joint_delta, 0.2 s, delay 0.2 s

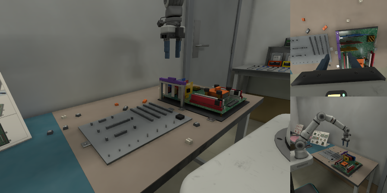R joints 21 33 89 0 58 -27, 605 -204 228, 0 0 -100, 11 -99 0, 60. Torso joints 514. Base. Camera 83 274 268, 81 -50 -32, -54 -84 -3

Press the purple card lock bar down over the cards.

R500499498500503500500 B500500500
